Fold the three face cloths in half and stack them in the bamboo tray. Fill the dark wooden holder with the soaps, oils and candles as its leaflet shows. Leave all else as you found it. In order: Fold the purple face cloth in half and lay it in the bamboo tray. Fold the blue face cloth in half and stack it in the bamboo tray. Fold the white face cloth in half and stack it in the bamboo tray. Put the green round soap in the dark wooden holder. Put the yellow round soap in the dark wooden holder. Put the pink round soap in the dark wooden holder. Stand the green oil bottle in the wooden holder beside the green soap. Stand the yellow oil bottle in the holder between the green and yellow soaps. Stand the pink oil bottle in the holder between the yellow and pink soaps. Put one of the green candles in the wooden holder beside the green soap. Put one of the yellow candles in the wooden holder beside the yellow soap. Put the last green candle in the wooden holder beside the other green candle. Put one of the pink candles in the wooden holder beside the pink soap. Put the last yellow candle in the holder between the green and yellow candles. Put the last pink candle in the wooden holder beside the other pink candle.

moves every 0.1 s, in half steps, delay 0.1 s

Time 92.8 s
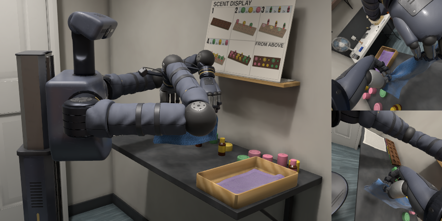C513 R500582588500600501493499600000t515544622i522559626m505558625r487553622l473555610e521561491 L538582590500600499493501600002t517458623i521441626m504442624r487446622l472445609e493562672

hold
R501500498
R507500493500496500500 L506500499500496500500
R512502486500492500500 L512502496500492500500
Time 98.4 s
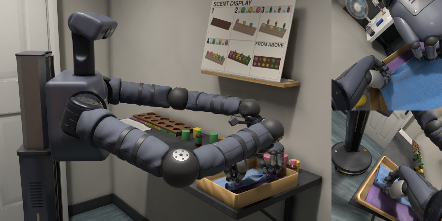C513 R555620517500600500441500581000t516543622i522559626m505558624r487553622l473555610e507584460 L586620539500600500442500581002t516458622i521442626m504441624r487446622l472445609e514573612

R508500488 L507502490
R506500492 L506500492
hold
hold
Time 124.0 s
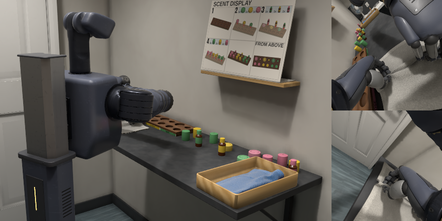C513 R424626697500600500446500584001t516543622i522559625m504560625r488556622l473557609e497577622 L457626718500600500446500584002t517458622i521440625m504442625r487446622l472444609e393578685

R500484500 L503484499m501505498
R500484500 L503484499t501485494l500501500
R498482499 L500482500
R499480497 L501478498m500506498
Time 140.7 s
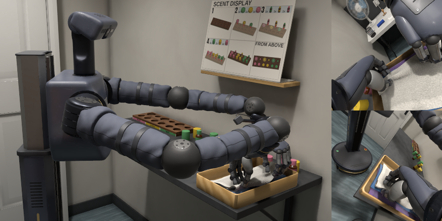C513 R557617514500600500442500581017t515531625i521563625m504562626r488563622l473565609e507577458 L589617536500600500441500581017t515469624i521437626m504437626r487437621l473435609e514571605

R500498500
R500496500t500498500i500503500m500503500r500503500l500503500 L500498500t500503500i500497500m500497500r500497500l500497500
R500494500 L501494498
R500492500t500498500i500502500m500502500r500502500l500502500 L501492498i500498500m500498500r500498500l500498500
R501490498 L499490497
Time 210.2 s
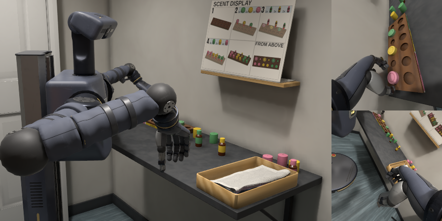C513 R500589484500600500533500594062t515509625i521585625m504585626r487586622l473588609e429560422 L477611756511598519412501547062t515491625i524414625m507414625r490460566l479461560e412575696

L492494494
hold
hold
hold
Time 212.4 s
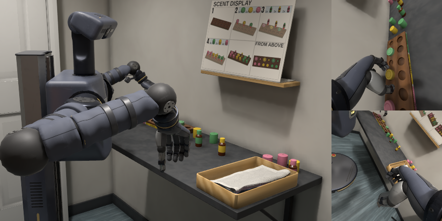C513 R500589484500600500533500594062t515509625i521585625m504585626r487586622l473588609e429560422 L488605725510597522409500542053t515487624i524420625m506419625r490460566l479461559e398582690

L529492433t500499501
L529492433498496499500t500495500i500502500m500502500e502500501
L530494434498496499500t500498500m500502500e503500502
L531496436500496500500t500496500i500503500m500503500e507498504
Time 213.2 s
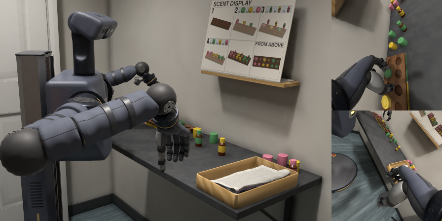C513 R500589484500600500533500594062t515509625i521585625m504585626r487586622l473588609e429560422 L501603694509597523407500537048t515484624i523422625m506422625r490459566l479461559e401578692

L541500436498496499500
L543502433498496499500e544484518
L544502431500496500500
L544500431501496498500
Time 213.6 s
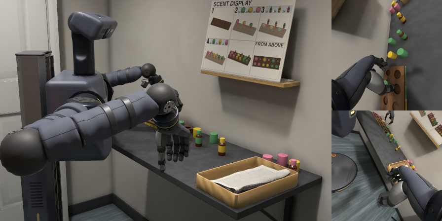C513 R500589484500600500533500594062t515509625i521585625m504585626r487586622l473588609e429560422 L510603680508597523406500534048t515485624i524422625m506422625r490459566l479461559e411573696

L543502433500496500500
L544502435500496500500
L543502437498496499500
L539502442498496499500
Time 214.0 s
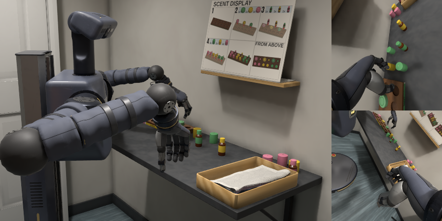C513 R500589484500600500533500594062t515509625i521585625m504585626r487586622l473588609e429560422 L519603667507597523405499531048t515485624i524422625m506422625r490459566l479461559e421568698

L536502447500496500500
L533502452501496498500
L529502457
L526502462500498500500
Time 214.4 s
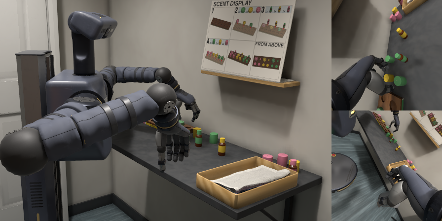C513 R500589484500600500533500594062t515509625i521585625m504585626r487586622l473588609e429560422 L526604655507597523404500528048t515485624i524422625m506422625r490459566l479461559e436562699

L525504466
L525506466500498500500
L524506468500496500500
L521508469e544482489
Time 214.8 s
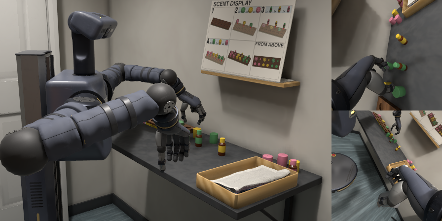C513 R500589484500600500533500594062t515509625i521585625m504585626r487586622l473588609e429560422 L533605646506597524404500527048t515485624i524422625m506422625r490459566l479461559e450558697

L519510472
L518508476498498499500
L513510480
L509512487
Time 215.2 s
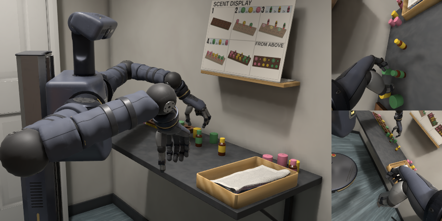C513 R500589484500600500533500594062t515509625i521585625m504585626r487586622l473588609e429561422 L537607640506597523403500525048t515485624i524422625m506422625r490459566l479461559e457555695

L506512492
L503514495
L501516498
L502518501
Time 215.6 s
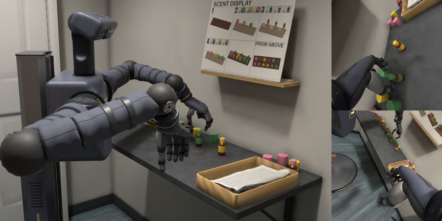C513 R500589484500600500533500594062t515509625i521585625m504585626r487586622l473588609e429561422 L538610638506597523403500525048t515485624i524422625m506422625r490459566l479461559e459556694

L502520501
L502522501
L502524501
L501524503
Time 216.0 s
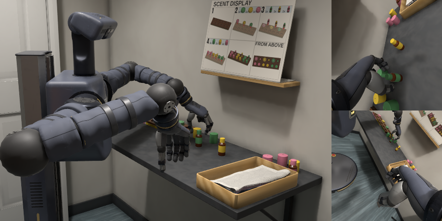C513 R500589484500600500533500594062t515509625i521585625m504585626r487586622l473588609e429561422 L538614638506597523403500525048t515485624i524422625m506422625r490459566l479461559e459557694

L501524503
L501522503
L502518501
L502514501
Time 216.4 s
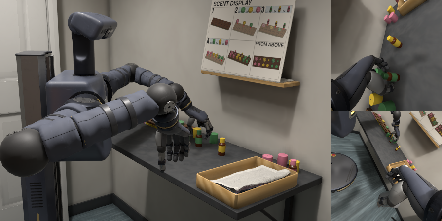C513 R500589484500600500533500594062t515509625i521585625m504585626r487586622l473588609e429561422 L539620639506597523403500525048t515485624i524422625m506422625r490459566l479461559e460559694

L500510500
L500504500
hold
L500500500
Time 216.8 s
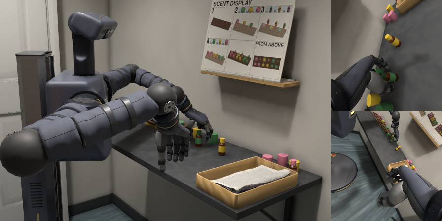C513 R500589484500600500533500594062t515509625i521585625m504585626r487586622l473588609e429561422 L539622639506597523403500525048t515485624i524422625m506422625r490459566l479461559e460559694

hold
Lt500496500i500504500m500504500
Li500502500m500502500
Lt500491499i500504500m500504499r500500498l500499499
Lt500499500i500501500m500501500r500501500l500500501
Lt500495499i500504499m500504499r500500499l501500500
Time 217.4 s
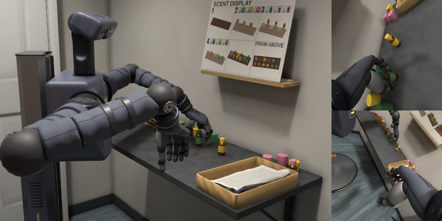C513 R500589484500600500533500594062t515509625i521585625m504585626r487586622l473588609e429561422 L539622639506597523403500525037t515478624i524427625m506427625r490460565l479461559e460559694

Lt500502500i500501500m500501500r500500501l501500501
Lt500498500i500503500m500503500
Li500500501m500500501
Lt500494500i500502500m500502500r500500499l500500499
Lt500500501i500501500m500501500r500500501l499500500
Lt500495499i500504499m500504499r500500499l500500499
Lt501491498i499506499m500506499r500500497l500500497
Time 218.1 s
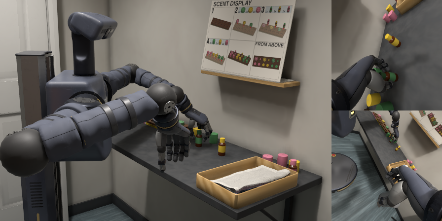C513 R500589484500600500533500594062t515509625i521585625m504585626r487586622l473588609e429561422 L539622639506597523403500525032t515476624i524429625m506429625r490460566l478461559e460559694

Lr500500497l501499497
Lt501491498i500505499m500505499r500500497
Lt500491498r500500497l501499498
Lt500490497i500506499m500506498l500500498
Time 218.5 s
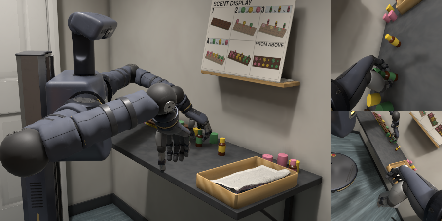C513 R500589484500600500533500594062t515509625i521585625m504585626r487586622l473588609e429561422 L539622639506597523403500525024t516471623i524433625m506432625r490460562l479460556e460559694

Lr500500497l500500498
Lt501490497r500500497l500500498
Lt501489498l500499498
Lr500499498l500499498
Lr500499498l500499498
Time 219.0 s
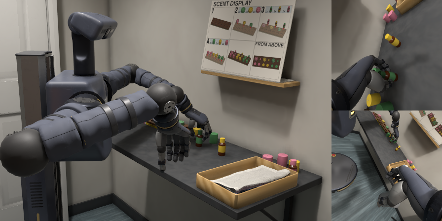C513 R500589484500600500533500594062t515509625i521585625m504585626r487586622l473588609e429561422 L539622639506597523403500525023t515471623i524433625m506432624r490460558l479459553e460559694

hold
hold
L500496500t501489497m500506499r499499499
L498490499
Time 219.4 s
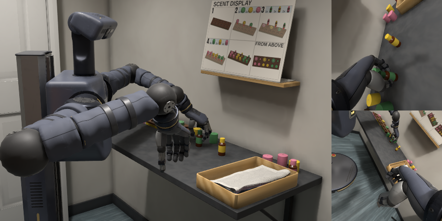C513 R500589484500600500533500594062t515509625i521585625m504585626r487586622l473588609e429561422 L539622639506597523403500525023t515471624i524433625m506432624r491459557l478459551e460559694

L498486499t501488497i499507499m500507498r499498499
L498484499
L497482498
L497480498e498484499
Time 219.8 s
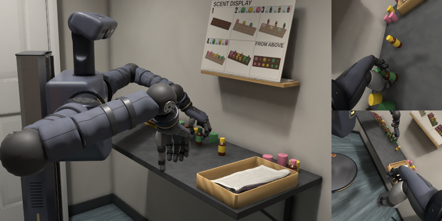C513 R500589484500600500533500594062t515509625i521585625m504585626r487586622l473588609e429561422 L538619638506597523403500525023t515471624i524434625m507433625r490457556l478459551e460559694

L498478499e498486499
L498476499
L494476506
L491472513500504500500
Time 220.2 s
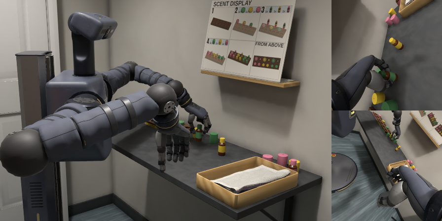C513 R500589484500600500533500594062t515509625i521585625m504585626r487586622l473588609e429561422 L538614638506597523403500525023t515471624i524434625m507433625r490457556l478459551e458557694

L484470523500508500500
L479470531500510500500
L477476538500512500500
L478484540500512500500
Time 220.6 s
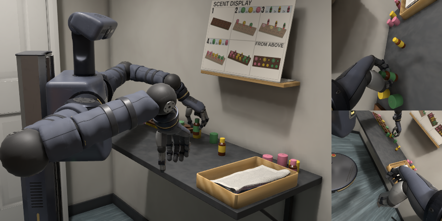C513 R500589484500600500533500594062t515509625i521585625m504585626r487586622l473588609e429561422 L535608643507597523404500529023t515471624i524434625m507433625r490457556l478459551e451557697

L480492547500512500500
L481496553500514500500
L481498560500516500500
L482500565500518500500
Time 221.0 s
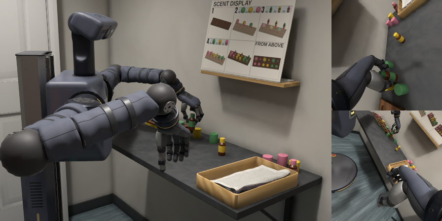C513 R500589484500600500533500594062t515509625i521585625m504585626r487586622l473588609e429561422 L530606655510597522409500540023t515471624i524434625m507433625r490457556l478459551e435563699

L483502568502518501500
L486500568502516501500t502487496m499507498
L491498564500516500500
L492498558500514500500
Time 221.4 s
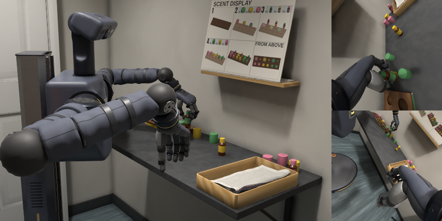C513 R500589484500600500533500594062t515509625i521585625m504585626r487586622l473588609e429561422 L527606669512597521414500552023t516471624i524434625m506433625r490457556l478459551e426566699

L495502550500512500500
L497504544500512500500
L499504540502510501500
L502504540502510501500
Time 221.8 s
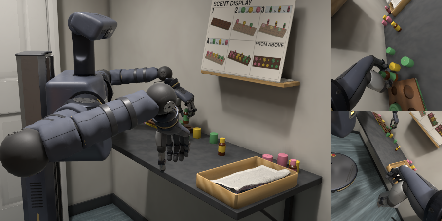C513 R500589484500600500533500594062t515509625i521585625m504585626r487586622l473588609e429561422 L526607680515597519420500560023t516471624i524434625m506433625r490457556l478459551e424567699

L503506538500510500500
L503508536500508500500
L501510530500506500500
L502510526500506500500
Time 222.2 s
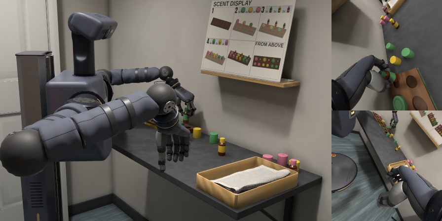C513 R500589484500600500533500594062t515509625i521585625m504585626r487586622l473588609e429561422 L527608688516597518424500565023t516471624i524434625m506433625r490457556l478459551e425567699

L505510521
L506510516
L505510511500502500500
L506512506
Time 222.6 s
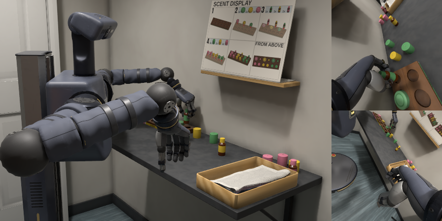C513 R500589484500600500533500594062t515509625i521585625m504585626r487586622l473588609e429561422 L528610692516597518426500567023t516471624i524434625m506433625r490457556l478459551e426566699

L507514504
L507512504
L503510502
L502508501t500487497
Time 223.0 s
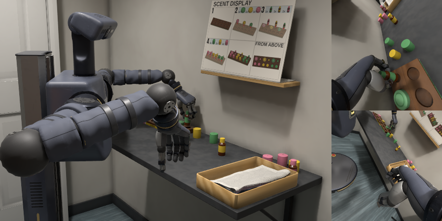C513 R500589484500600500533500594062t515509625i521585625m504585626r487586622l473588609e429561422 L530613693516597518426500567023t516471624i524434625m506433625r490457556l478459551e427566699

hold
L500502500
hold
hold
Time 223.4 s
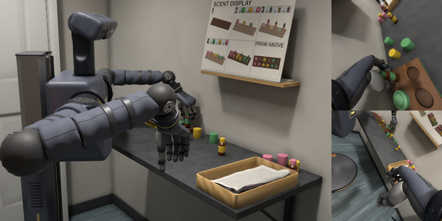C513 R500589484500600500533500594062t515509625i521585625m504585626r487586622l473588609e429561422 L530614693516597518426500567023t515471624i524434625m506433625r490457556l478459551e428566699

L500500500
L498502499
L497506501
L497506501
L499506502
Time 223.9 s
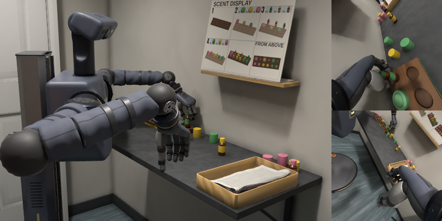C513 R500589484500600500533500594062t515509625i521585625m504585626r487586622l473588609e429561422 L529615694516597518426500567023t515471624i524434625m506433625r490457556l478459551e427566699

L500504500
L500504500
L501504498
L500506500
